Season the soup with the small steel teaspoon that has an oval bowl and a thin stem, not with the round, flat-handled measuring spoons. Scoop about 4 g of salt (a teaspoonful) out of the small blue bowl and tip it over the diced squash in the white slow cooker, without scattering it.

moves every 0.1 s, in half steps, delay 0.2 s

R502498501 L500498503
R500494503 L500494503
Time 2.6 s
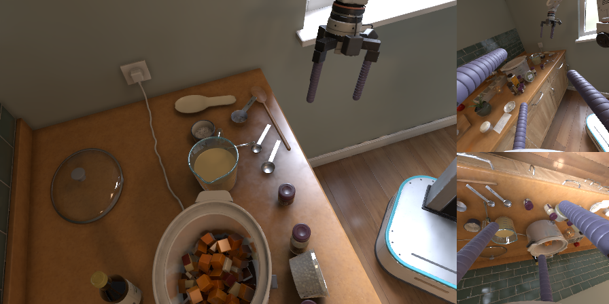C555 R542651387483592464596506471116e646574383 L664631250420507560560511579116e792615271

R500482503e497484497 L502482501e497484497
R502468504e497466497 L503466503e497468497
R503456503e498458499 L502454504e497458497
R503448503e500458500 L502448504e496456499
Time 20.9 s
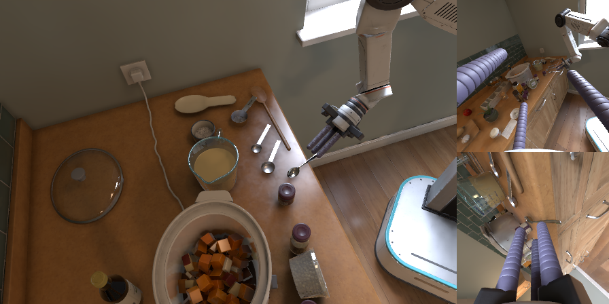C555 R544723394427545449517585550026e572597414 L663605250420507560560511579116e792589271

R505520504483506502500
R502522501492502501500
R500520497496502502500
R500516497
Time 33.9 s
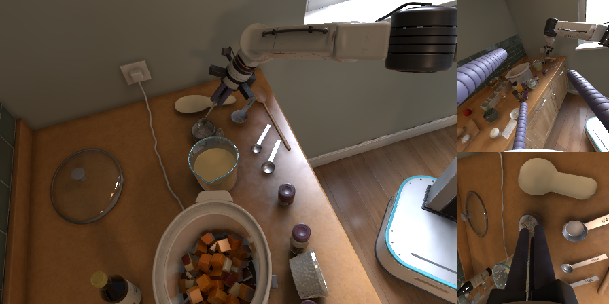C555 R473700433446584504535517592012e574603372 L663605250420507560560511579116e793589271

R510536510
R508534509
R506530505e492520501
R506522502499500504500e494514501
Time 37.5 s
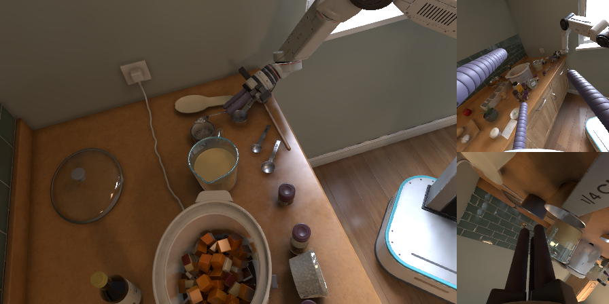C555 R480712432419533452536593503012e571608431 L663605250420507560560511579116e792589271

hold
hold
hold
hold
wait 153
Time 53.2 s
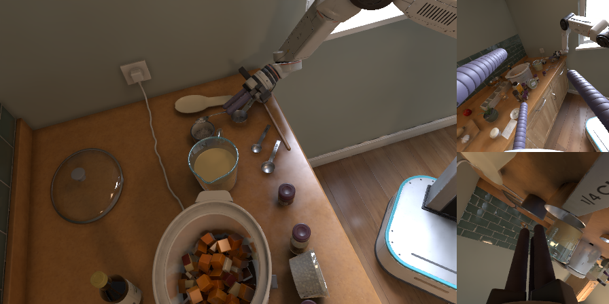C555 R480712433419533452536593503012e571608431 L663605250420507560560511579116e792589271

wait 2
R501476498
R502454494
R505432484
R507418475499498502500
R505416460500494500500
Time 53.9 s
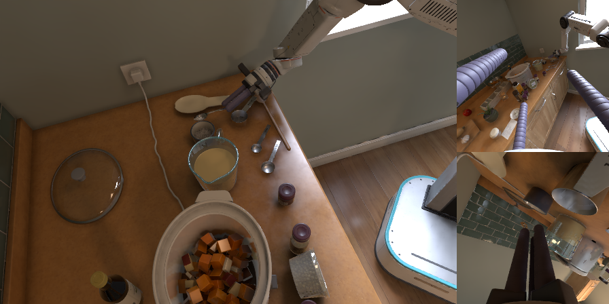C555 R480704431419533452536593503012e573600427 L663605250420507560560511579116e792589271

R506422445500490500500
R506432427502488501500e520450454
R506440414502486501500e518458450
R506450404502482501500e517466454
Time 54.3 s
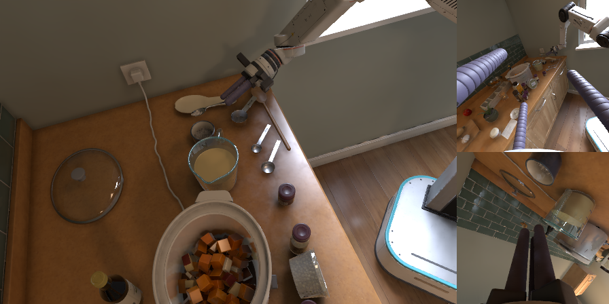C555 R481687419422533447535593505012e578587418 L663605250420507560560511579116e792589271

R507460400500480500500e514474457
R507466397501480498500
R509470394503480500500
R509472391502480501500
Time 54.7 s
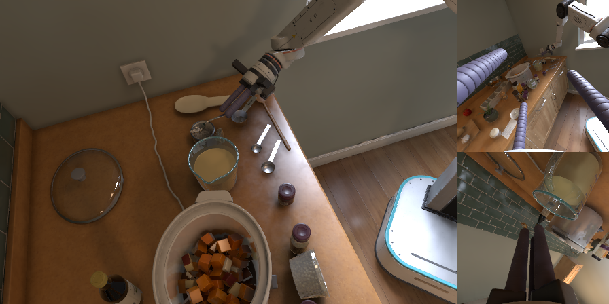C555 R481678396430534437535593512012e582581408 L663605250420507560560511579116e792589271

R508474395503480500500e508490452
R508476398506482499500e509492445
R508478398507484501500e510492446
R510480402509484502500e513494443
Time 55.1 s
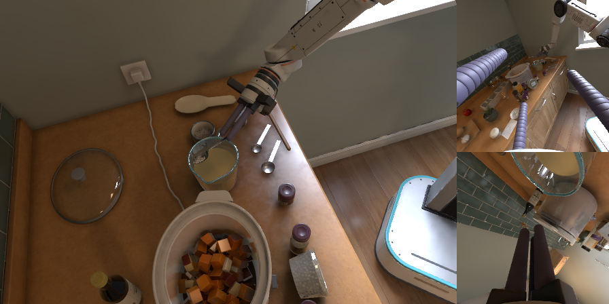C555 R483673372440536429532593519012e585577398 L663605250420507560560511579116e792589271

R509482407512486502500e514496439
R509484410513488503500e518496434
R511486411516490503500e520498428
R511492414519492502500e526500421
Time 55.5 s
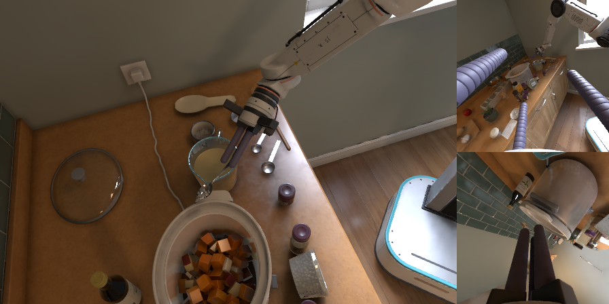C555 R484670353447541426529591529012e587576389 L663605250420507560560511579116e792589271

R510494418523494503500e531504414
R511498424526494506500e538510410
R509502430532494508500
R506506443540492512500
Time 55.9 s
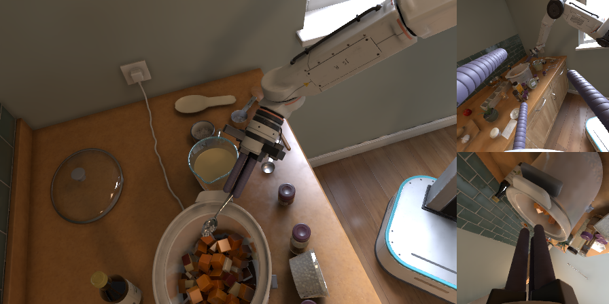C555 R486669332450553431524585548012e595576367 L663605250420507560560511579116e793589271

R504508454543488514500
R501510470546484517500
R498512483546482517500e532544426
R496510492546480517500e526548433
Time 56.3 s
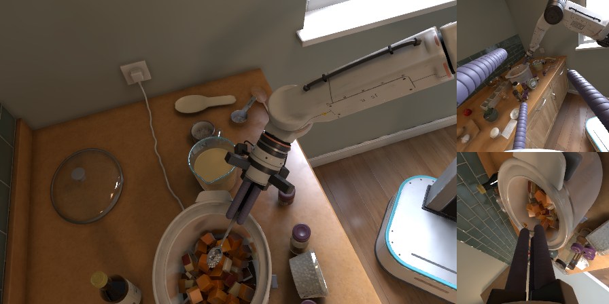C555 R486672321450568447510566574012e605581349 L663605250420507560560511579116e793589272

R495510496544478518500e523546444
R495506496542476521500e521542452
R495502496539474522500
R497500497538472520500
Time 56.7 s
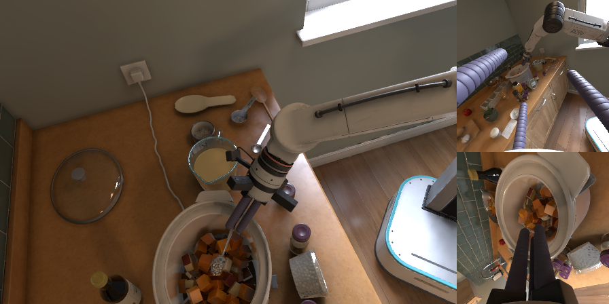C555 R485674319447576463488537592012e610590337 L663605250420507560560511579116e793589272

R497498497536470522500
R495496496535468524500e516534471
R495494496533466522500
R495492496531464523500
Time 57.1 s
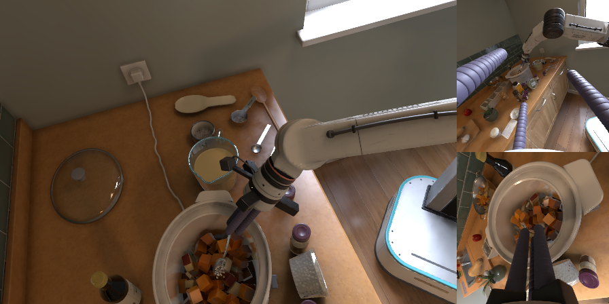C555 R484675317442576472462506592012e615596330 L664605250420507560560511579116e793589272

R495490496529464521500e508522484
R497490497529464521500
R498490496531464523500
R498490496529466521500
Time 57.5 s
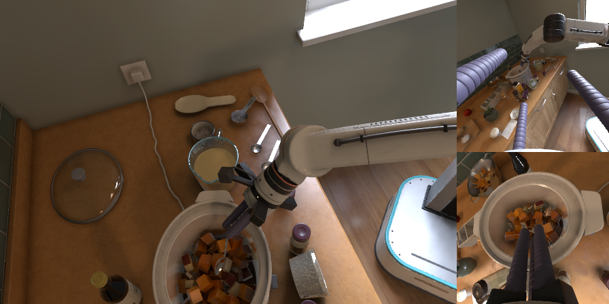C555 R482673316437573472440477576012e617600327 L663605250420507560560511579116e793589272

R497492497524470517500
R497494497518478512500
R498496499511484509500
Re499514494
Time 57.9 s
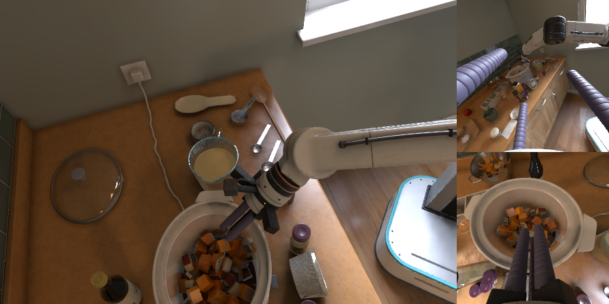C555 R482671315434570472429456555012e619602325 L664605250420507560560511579116e793589272

R502498504502498501500
hold
hold
hold
